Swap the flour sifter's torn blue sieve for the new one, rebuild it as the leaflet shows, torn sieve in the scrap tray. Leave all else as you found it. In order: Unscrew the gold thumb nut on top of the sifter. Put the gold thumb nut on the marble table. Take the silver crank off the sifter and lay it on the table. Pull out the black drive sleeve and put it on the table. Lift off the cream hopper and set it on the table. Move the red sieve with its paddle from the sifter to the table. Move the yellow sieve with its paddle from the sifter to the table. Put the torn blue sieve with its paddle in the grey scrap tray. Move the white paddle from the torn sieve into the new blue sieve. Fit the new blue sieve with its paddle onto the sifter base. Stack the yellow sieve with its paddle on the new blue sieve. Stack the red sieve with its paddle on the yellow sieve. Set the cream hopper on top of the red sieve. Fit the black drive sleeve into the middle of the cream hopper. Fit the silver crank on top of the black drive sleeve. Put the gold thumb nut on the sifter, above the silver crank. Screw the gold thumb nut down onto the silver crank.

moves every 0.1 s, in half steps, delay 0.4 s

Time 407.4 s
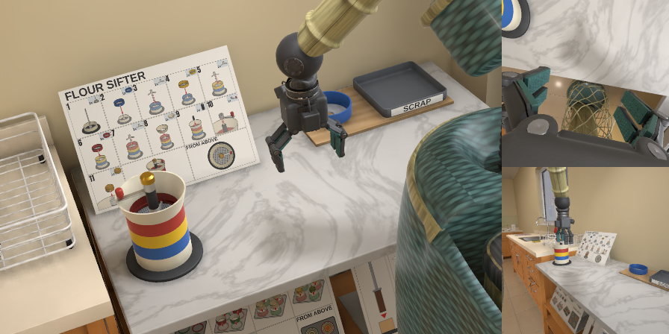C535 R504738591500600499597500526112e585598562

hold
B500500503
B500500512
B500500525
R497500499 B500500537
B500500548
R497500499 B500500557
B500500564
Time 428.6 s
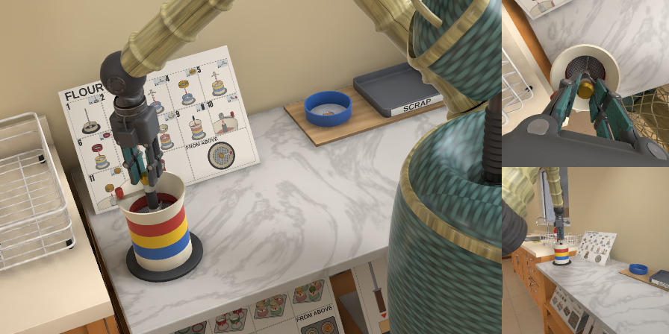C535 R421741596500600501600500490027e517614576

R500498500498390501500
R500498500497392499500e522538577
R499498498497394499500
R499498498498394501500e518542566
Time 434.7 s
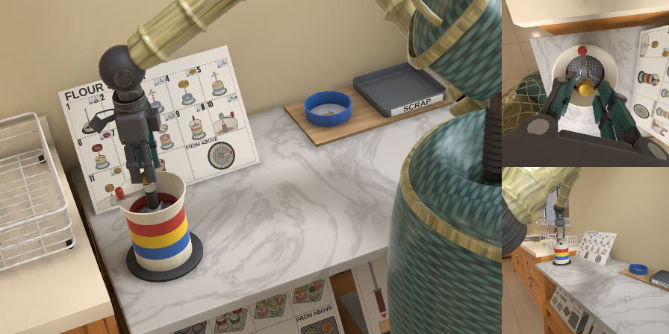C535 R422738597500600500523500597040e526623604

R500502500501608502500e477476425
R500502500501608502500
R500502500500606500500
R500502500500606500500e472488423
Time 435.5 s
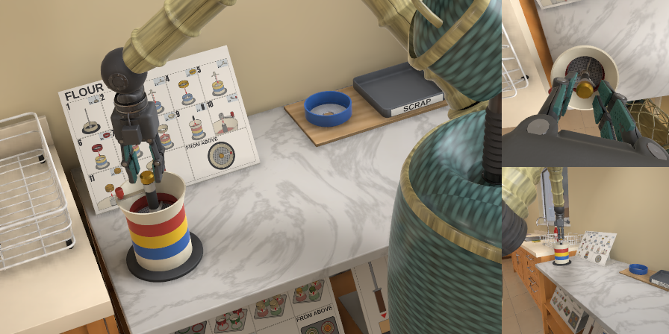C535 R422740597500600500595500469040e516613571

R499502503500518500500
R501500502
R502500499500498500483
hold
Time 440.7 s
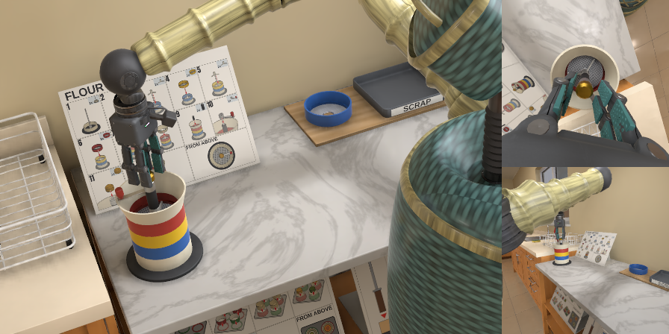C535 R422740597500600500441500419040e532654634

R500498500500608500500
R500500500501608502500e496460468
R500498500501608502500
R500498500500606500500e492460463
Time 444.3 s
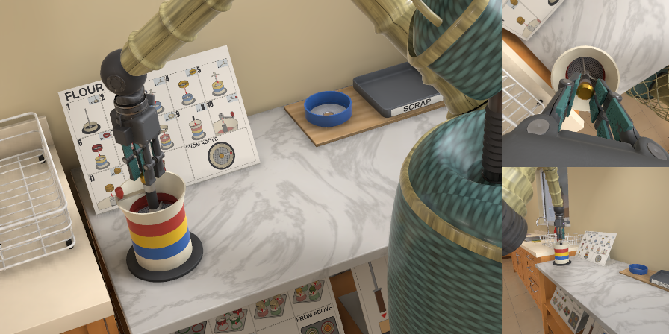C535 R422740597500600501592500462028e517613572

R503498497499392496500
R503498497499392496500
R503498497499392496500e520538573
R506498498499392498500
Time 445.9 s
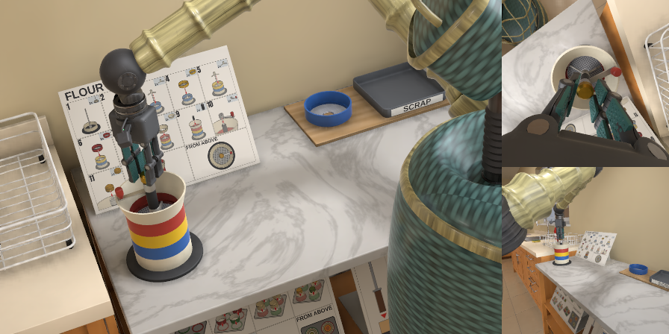C535 R422740597500600500403500524027e531644626

R499500498499394498500e504538524
R499500498500396500500
R499500498498398501500e503534520
R499500498499398498500
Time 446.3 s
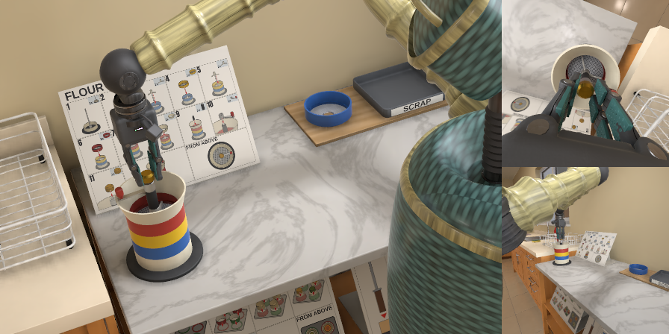C535 R422739597500600501416500445027e532652632

R499500498500420500500e500526513
R501500497500462500500
hold
hold
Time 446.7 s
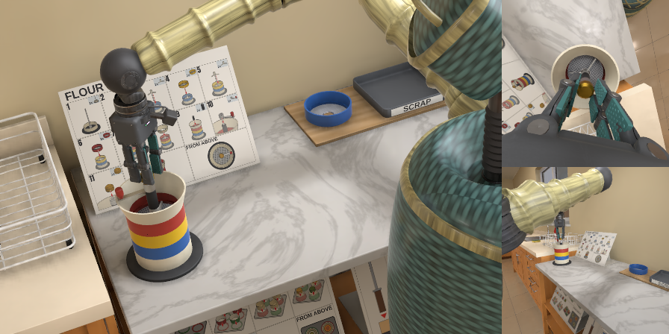C535 R422739597500600500480500402027e532659636

R499496498
R499494498
hold
hold
hold
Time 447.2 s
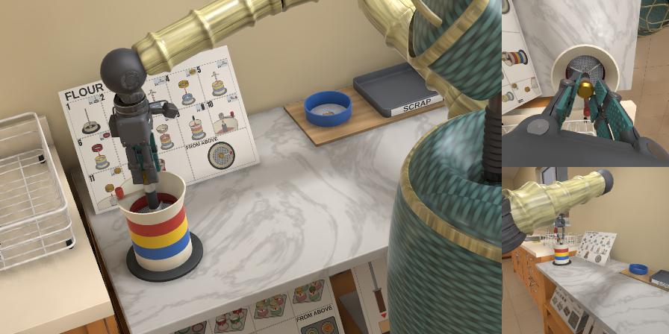C535 R422739597500600501496501400027e532661637

R499490498
R499480498
R501476497
R501480497
R500488500
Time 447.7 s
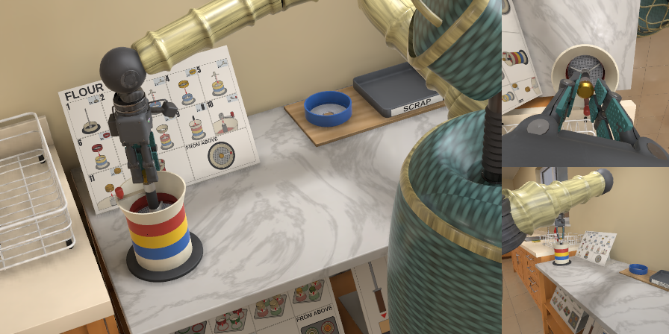C535 R422739597500600500496500400027e532660637

hold
hold
hold
R499500498500536500500e499494496
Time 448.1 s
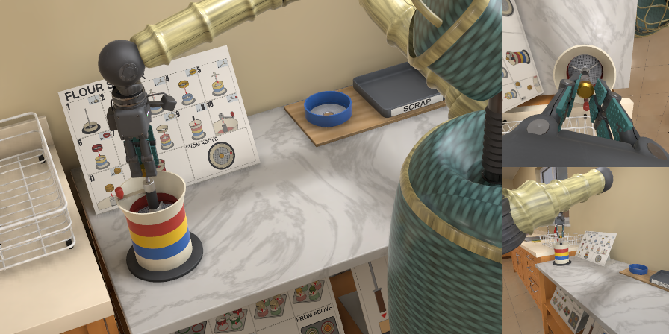C535 R422734597500600500496500400027e533658636

R499500498500574500500
R500498500500586500500e502474487
R501496497501586502500
R502500499501586502500e501474485
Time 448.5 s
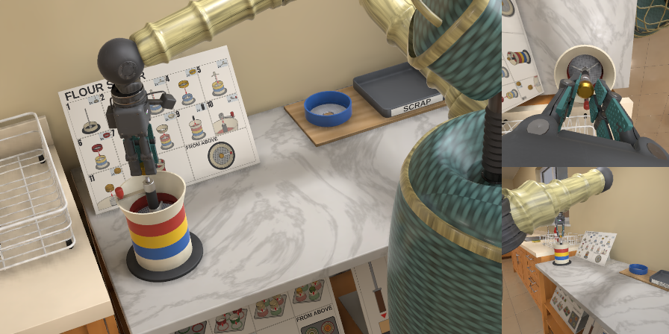C535 R422734597500600500485500401027e533658636

R500498500500586500500
R498498501500586500500
R502496499500582500500e501472483
R509492501500558500500
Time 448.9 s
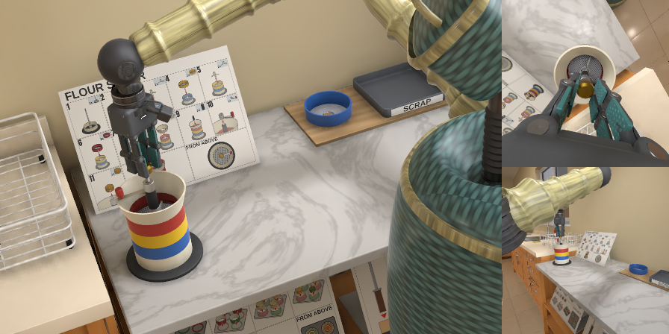C535 R422734597500600501428500431027e533652633

R519488506500532500500
R528492508500526500500
R536496507500530500500
R541500509500534500500
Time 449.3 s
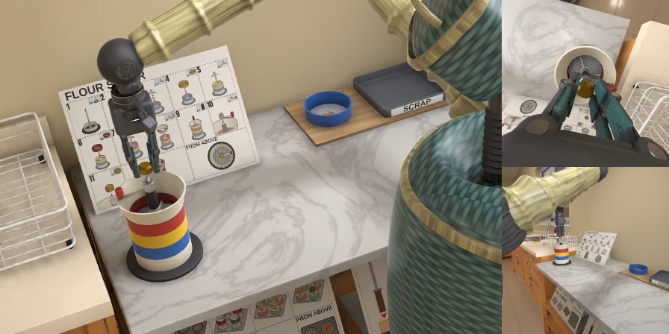C535 R422734597500600500402500481027e533646629

R542502511500536500500e535486511
R542506511500538500500
R542510511499538498500
R541514509499536498500
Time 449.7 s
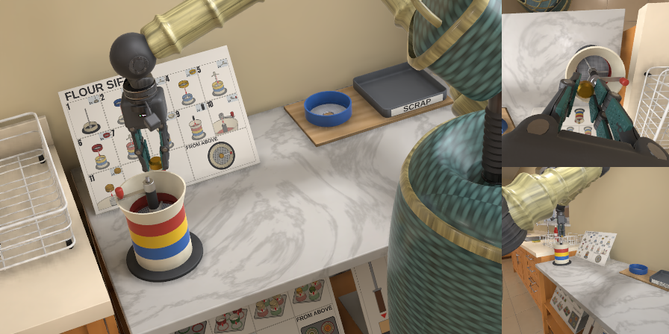C535 R430733599500600500400500504027e540641630

R541518509500536500500
R544524511500536500500e532492508
R544524511500536500500e530494509
R542528511500536500500
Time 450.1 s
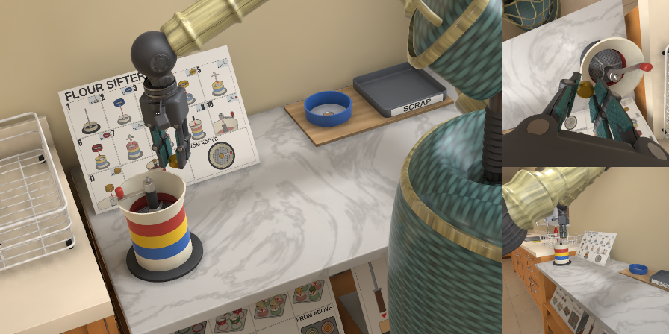C535 R439735601500600500405500532027e548638632

R539532508500536500500
R541544509499536498500
R544558513499536498500e515502506
R546578512500538500500e508510510
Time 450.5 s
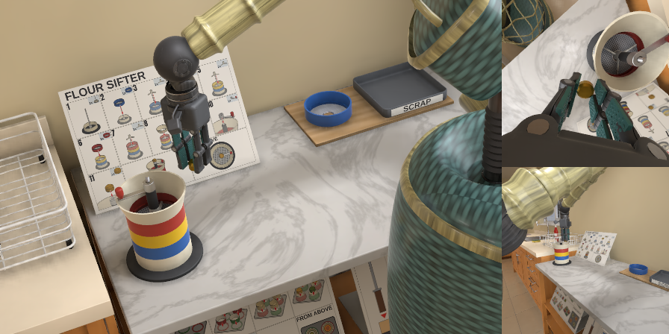C535 R448741604500600500418500557027e554636633

R544590511500538500500e497514509
R543594509500536500500e490514508
R544596511502536499500e485516505
R542594511502536499500e478518503
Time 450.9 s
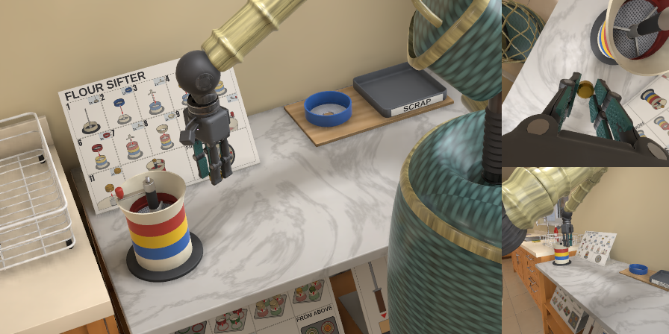C535 R458754606500600500437500578027e557636634

R537590509500534500500e473520503
R525580504500522500500e472522503
R511562503501508502500e472522503
R506546500e475518502
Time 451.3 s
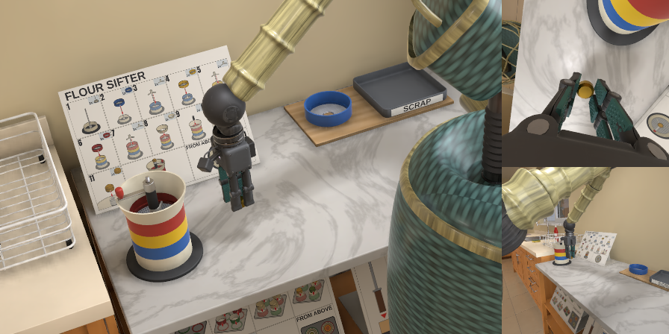C535 R467776609500600500461500592027e553640636

R502526499e485512501
R501512497
R500502500
hold
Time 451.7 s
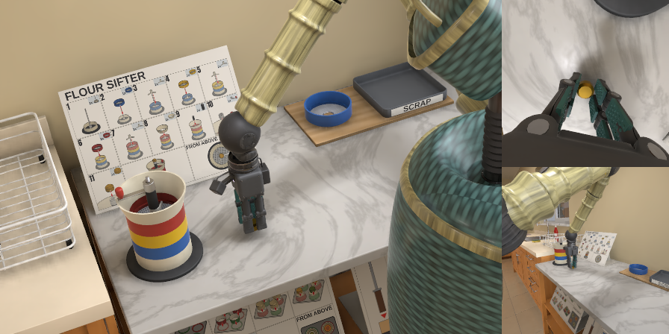C535 R471791609500600500471500596027e547645637

hold
R499500498500500500521
hold
hold
R500498500
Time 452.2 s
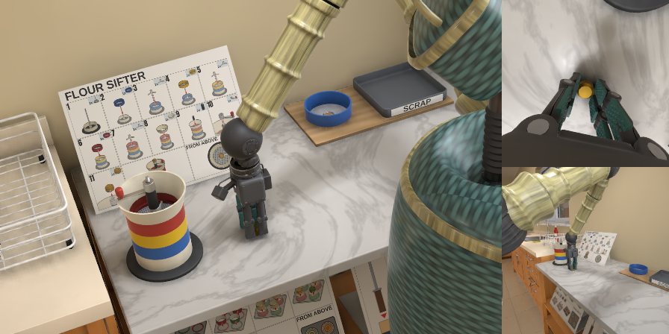C535 R471792609500600500471500596027e547646637

R500496500
R500480500
R497458499500502500494
R488434496500512500500e524470490
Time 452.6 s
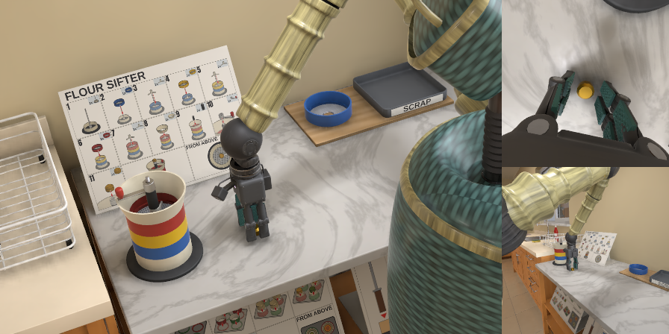C535 R471792609500600500471500596048e546646637

R474416492500522500500e522462484
R465408491499530498500e515456476
R461406490499534498500e509454470
R458404489500534500500e508456466
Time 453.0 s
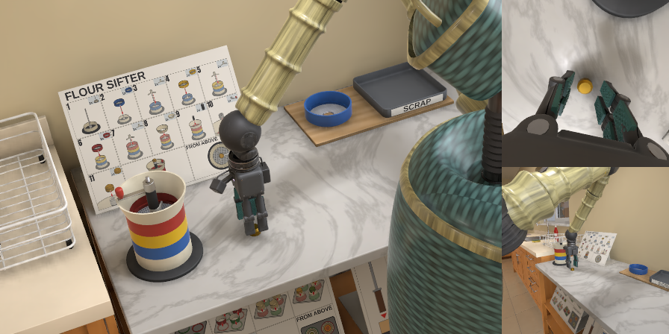C535 R470784609499600500475500597042e550641635

R458404489502534499500e505458465
R454406488500536500500e499460465
R454412488500536500500e494462462
R456432489500534500500
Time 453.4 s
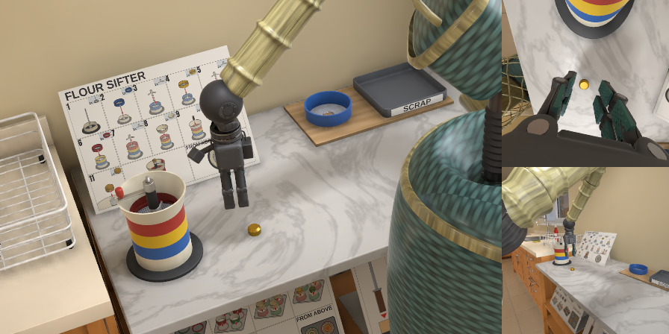C535 R462763607500600500499500600042e553631629

R461454490500534500500
R461468490500536500500
R461474490500536500500
R460476488500536500500
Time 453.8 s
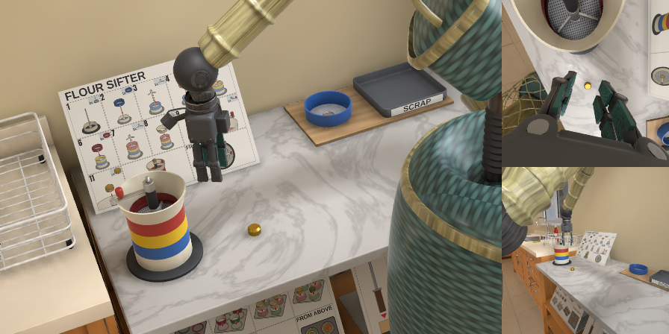C535 R452744605500600500526500597042e552623621

R458476489500536500500e469490470
R459480491501534502500e468494473
R459486491501534502500e466494469
R458490489500536500500e463494466
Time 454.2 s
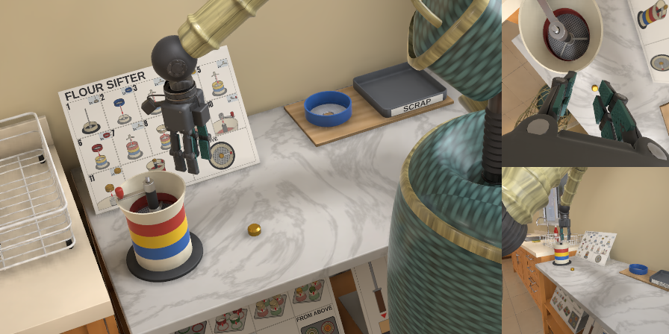C535 R443738602500600500551500586042e545619612

R460492488500536500500e463496466
R460496488501534502500e463498466
R461496490501534502500e463500466
R461496492500534500500e464500468
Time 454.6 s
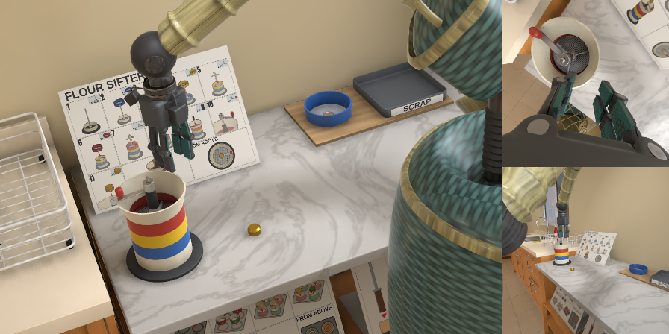C535 R434734600500600500573500569042e538617606

R465500491500530500500e467502471
R476510491501522502500e475504481
R486516496501512502500
R496510499
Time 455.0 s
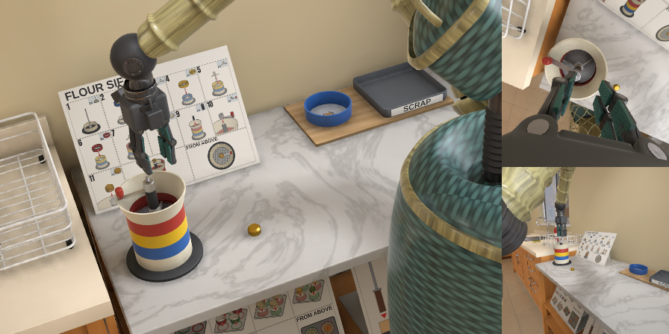C535 R425733598500600500588500547042e530617598

hold
R500500500500500500500
hold
R499502498
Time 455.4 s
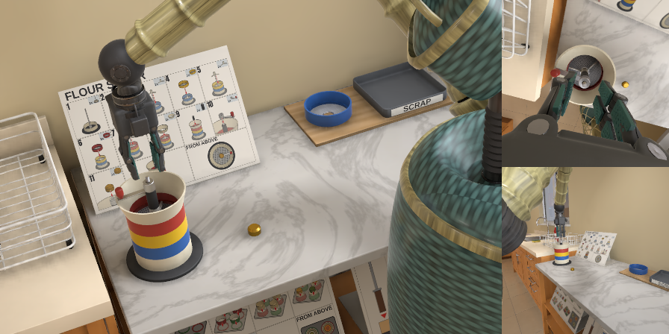C535 R422736597500600500593500537042e526618596

R499512498
R499522496
R499532498
R499536498
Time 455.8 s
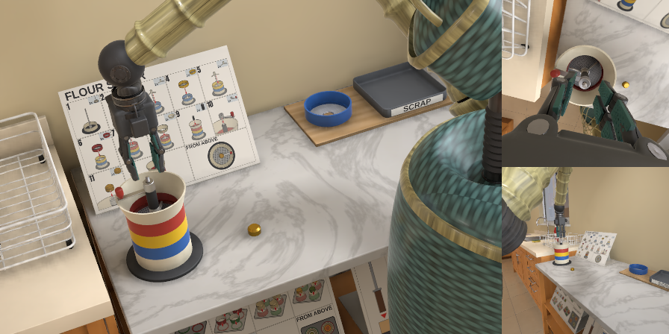C535 R422736597500600500593500537042e525618596

R499532498
R500524500
R502514499
hold
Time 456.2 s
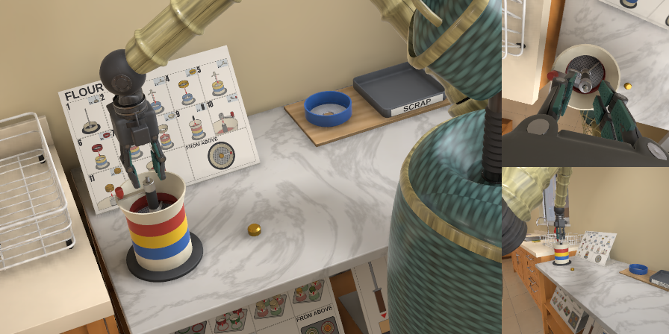C535 R421743597500600500593500537042e522621596

hold
R499498498500500500473
hold
hold
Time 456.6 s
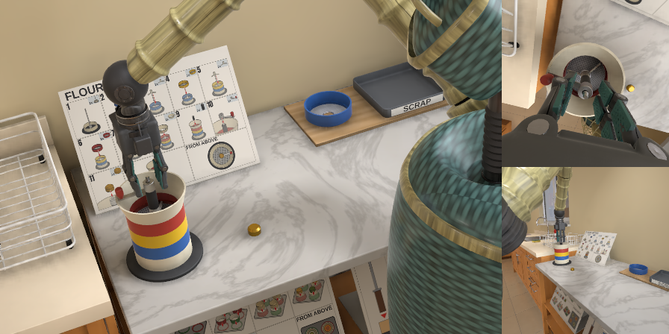C535 R422746597500600500593500537042e521622596

hold
R500498500
R500486500e508498504
R500472500500500500495e513492502
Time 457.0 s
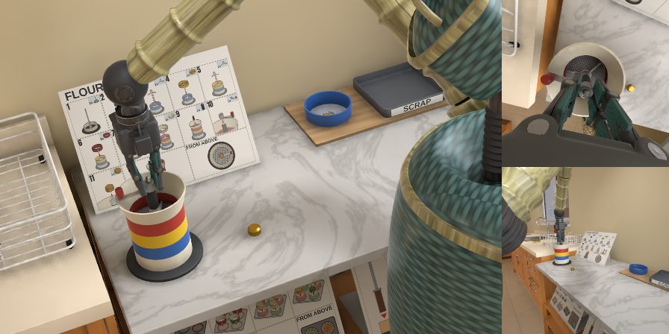C535 R422746597500600500593500537020e521622596

R500458500e516486497
R499452498e518484496
R499456498e516486497
R500468500e512488498
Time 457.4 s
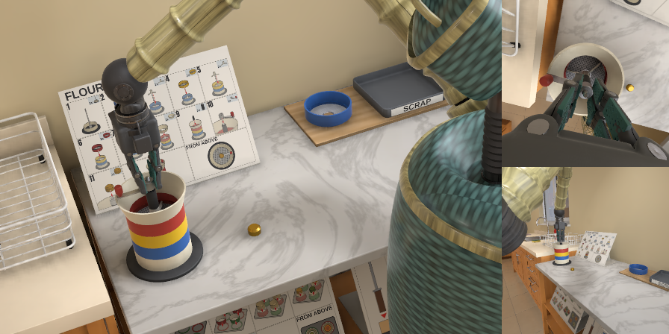C535 R421743597500600500593500537019e522621596

R500484500e506494498
Re502500499
hold
hold
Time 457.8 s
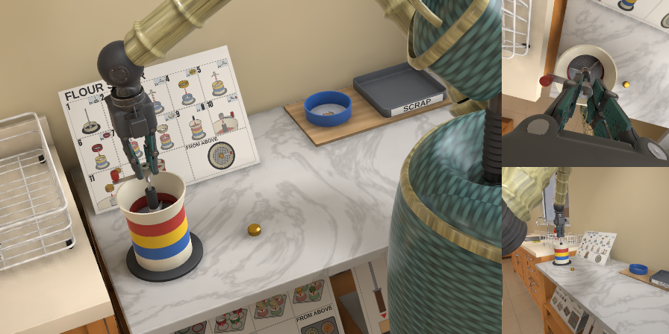C535 R421734597500600500593500537019e526618595

R518498490
R537498477
R557494464
R573494454e548460486
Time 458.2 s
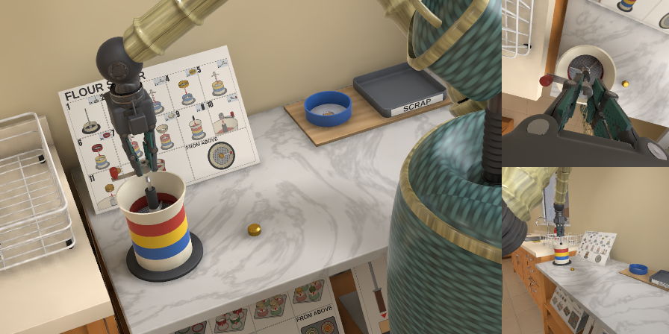C535 R421734597500600500593500537019e526618595

R584502449e552460487
R587512445e547462482
R584526449e536470482
R576542451e521480482
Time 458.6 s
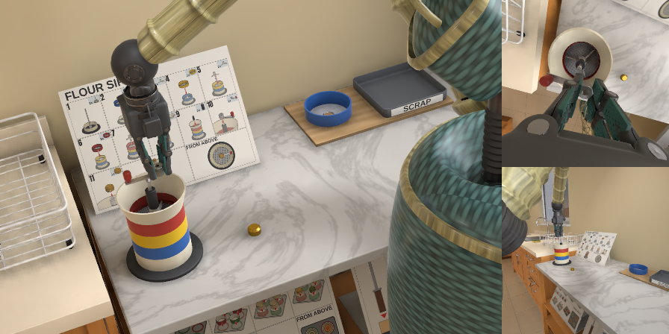C535 R433733589500600500593500537019e534611592

R561564461e497496486
R544580473e473510488
R521592487e449524494
R507600496e434536497
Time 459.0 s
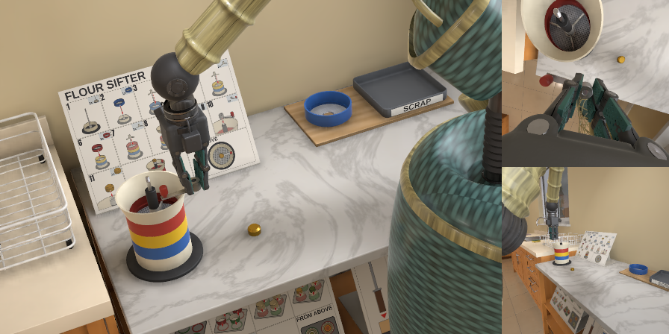C535 R451739578500600500593500537019e542604588

R500602500e427544497
R500604500e426548493
R500600500e427550491
R500596500e429550488
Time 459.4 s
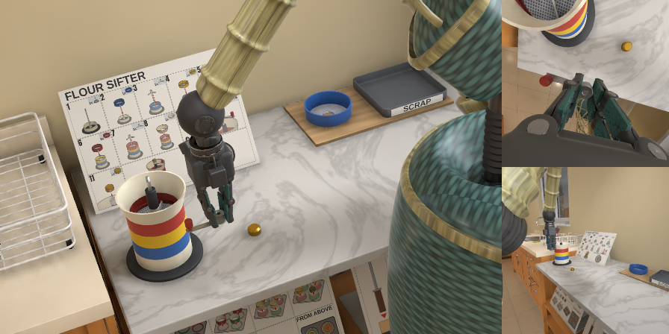C535 R457759574501600500593500537019e532609586

R499578498e442544490
R500560500e456534489
R500540500e470524491
R502526499e481516494
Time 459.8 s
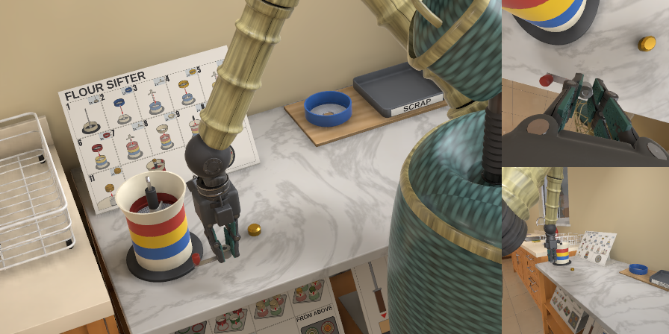C535 R457782574501600500593499537019e515620585

R502512499e491508497
Re498502501
hold
hold
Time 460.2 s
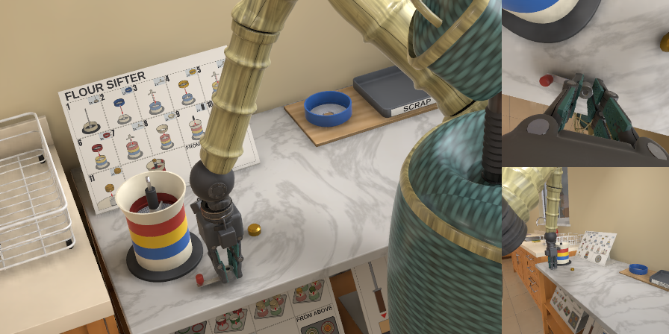C535 R457792574500600500593500537019e508626583

R500500500500500500523
hold
hold
hold
R499490498
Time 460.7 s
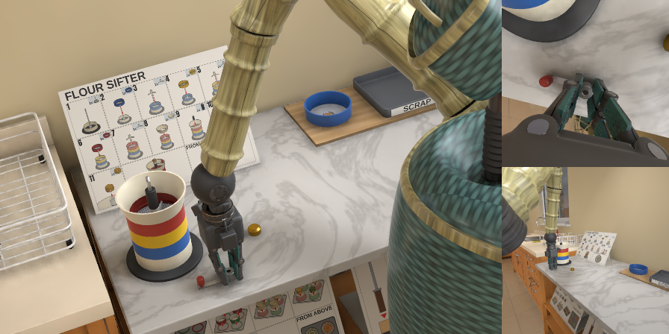C535 R457793574500600500593500537019e508626583

R499472498
R498448501
R496424506
R490410508e563454519
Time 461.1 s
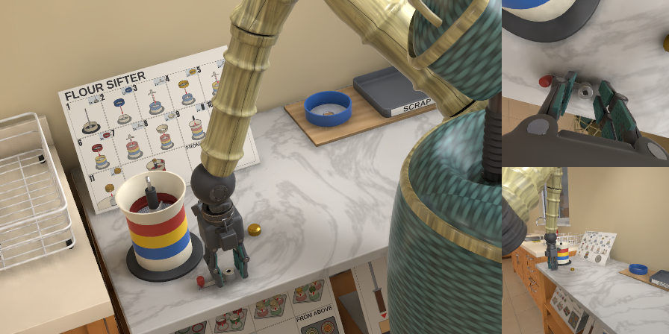C535 R457792574500600500593500537042e508626583

R484404508e568458521
R480402511e565462518
R481402513e562466515
R477402514500502500500e555470513
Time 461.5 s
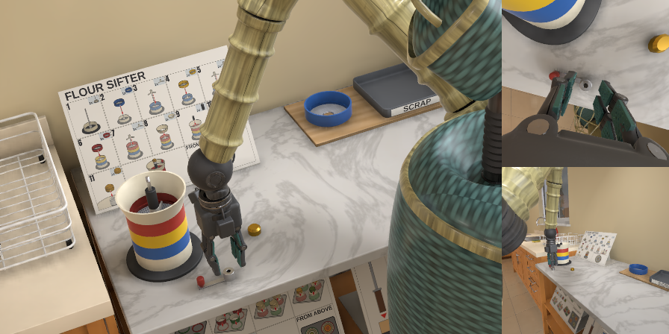C535 R456779575500600500593500537043e519617585

R470408516e546478512
R458416525e530488513
R444428536e511502515
R432442544e493514517
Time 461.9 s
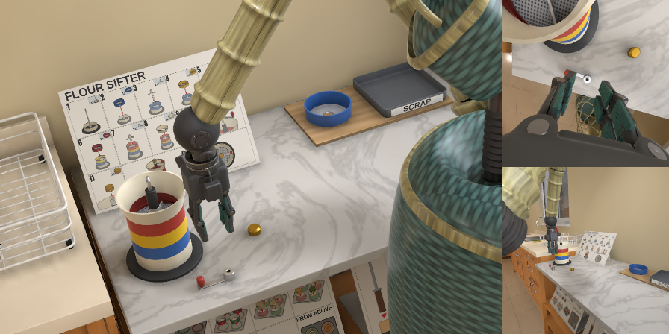C535 R452757577500600500593500537042e533609588

R425456546e477524518
R419470548e466532518
R421484548e456538515
R436498541e460534511
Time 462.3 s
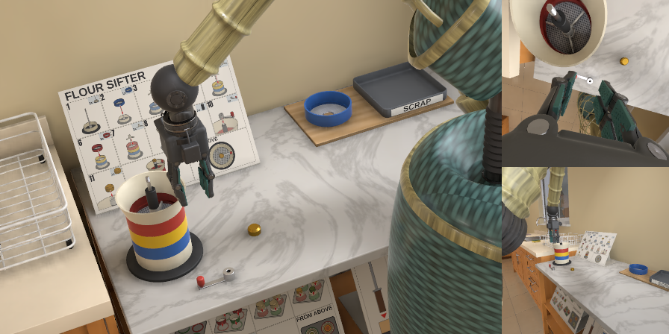C535 R442739584500600500593500536042e536609591

R460512526e469526508
R481516513
hold
hold
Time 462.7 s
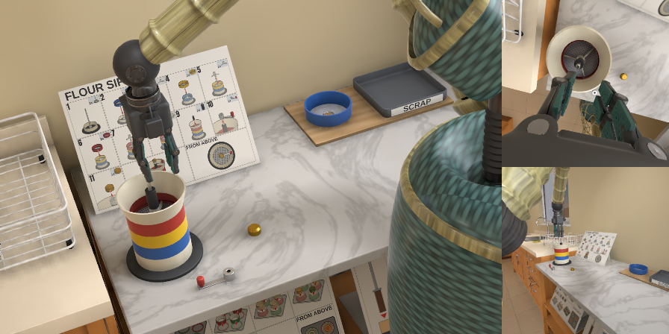C535 R426733594500600499593500536042e528616595

hold
hold
R499516498
R499530498
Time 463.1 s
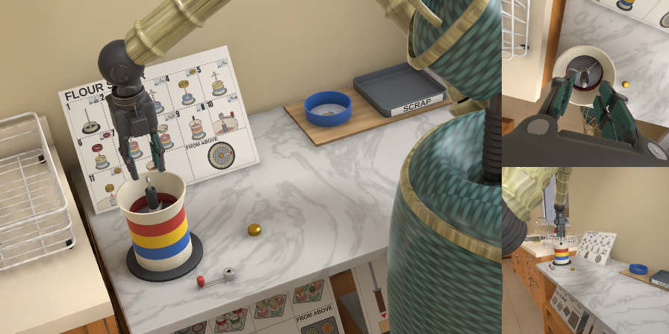C535 R422736597500600500593500536042e526618596

R499542498
R499546498
R499546498
R499542498e484518508
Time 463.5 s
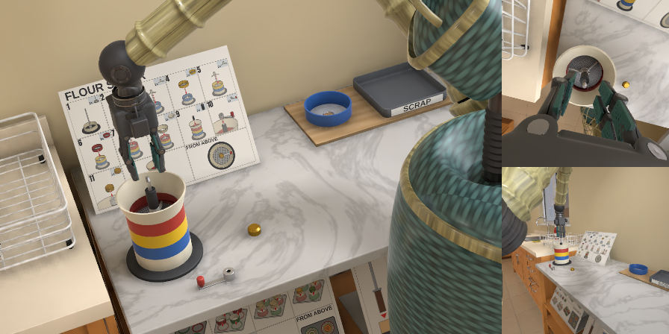C535 R422738597500600500593500536042e524619596

R499536498e486516509
R502530499e489512504
R502516499e494508500
hold
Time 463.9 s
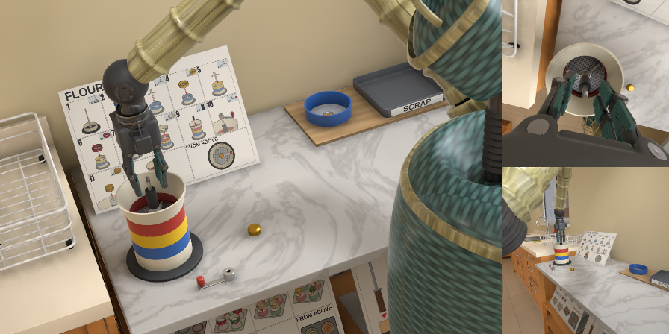C535 R422748597500600500593500536043e520623596

hold
R500500500500500500471
hold
hold
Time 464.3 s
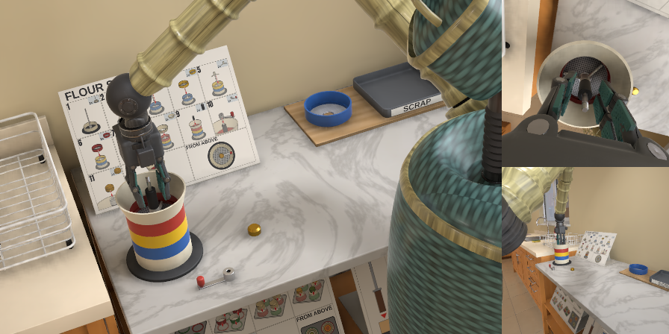C535 R422753597500600500593500536043e519625597

hold
hold
hold
R500490500500500500495
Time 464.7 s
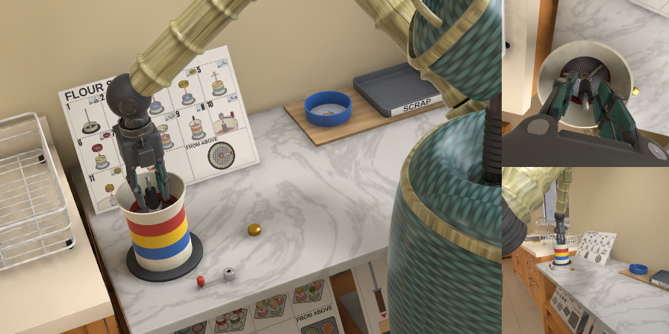C535 R422753597500600500593500536019e519625597

R499476498
R499458498
R500440500
R500428500e528474497
R499424498e528474497
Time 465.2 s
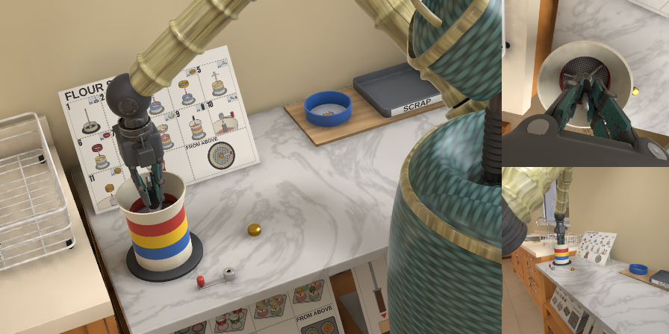C535 R422752597500600500593500536017e520624597

R500436500e524478496
R500452500e518486496
R500474500
R500488500
